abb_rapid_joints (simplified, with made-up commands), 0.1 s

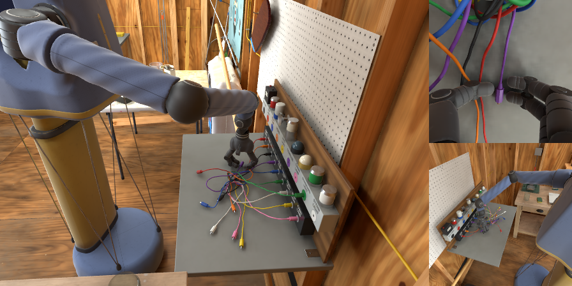R joints 78 10 -107 84 -66 -10 -10, 730 107 3, 1 7 -100, -99 12 0, 21, tips 0 -23 158, 15 21 159, -15 21 160. Torso joints 853. Base. Camera 874 -969 837, -21 81 -54, 97 26 1
MoveAbsJ [78.1,10.3,-107.0,84.5,-66.1,-9.6,-9.6], v10, fine, tool0;
g_MoveTo 20.7;
Set_thumb [0.0,-22.5,158.3];
Set_index [15.2,20.5,159.3];
Set_middle [-15.2,20.9,160.4];
Set_torso [852.7];
Set_base [0.0,0.0,0.0];

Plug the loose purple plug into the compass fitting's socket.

MoveAbsJ [78.1,10.4,-107.0,84.6,-65.9,-9.8,-9.5], v10, fine, tool0;
g_MoveTo 21.6;
Set_thumb [0.0,-23.0,159.2];
Set_index [15.2,20.8,159.8];
Set_middle [-15.2,20.7,160.3];
